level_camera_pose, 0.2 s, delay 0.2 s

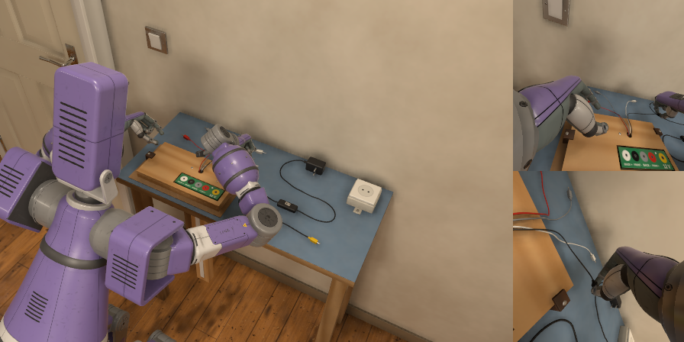R 15 1122 1127, 49 87 -8, 17 0 99, 0, tips 15 38 124, 16 59 126, 6 44 66, -10 41 57. L -286 1055 1167, 75 64 -17, -21 0 -98, 19, tips 15 -23 124, 15 -70 126, 6 -44 74, -10 -41 66. Base. Camera 1202, 2 72 70, 100 -3 0
R504781532549587492517500599000t500500500i500500500m500500500r500500500 L429764542575564483479500402019t500500500i500500500m500500500r500500500 B500500500

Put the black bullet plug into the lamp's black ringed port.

R494774529519598496516501599000t502515494i503485495m500500497r499501498 Lt500500501
